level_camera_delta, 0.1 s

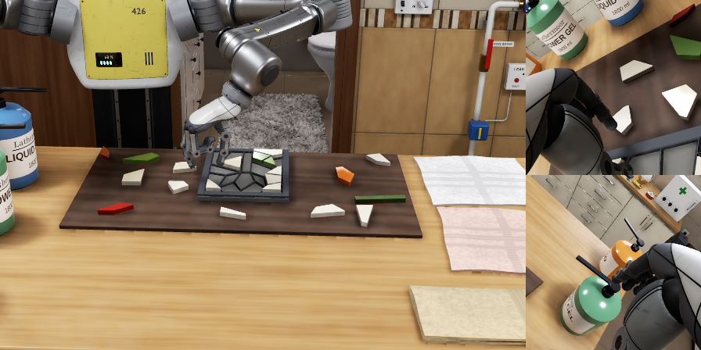R -525 412 1431, 0 100 0, 13 0 -99, 104, tips 9 -10 133, 25 112 135, 7 113 135, -11 113 131. L -111 660 1451, 1 100 1, 97 -1 24, 26, tips 14 -21 134, 16 -80 136, 7 -47 80, -11 -43 71. Base. Camera 733, 1 43 90, 100 -1 0

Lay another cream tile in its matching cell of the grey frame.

R499500500500500500500 L451509491498480501501t500500500i500500500m500500500r500500500 B500500500
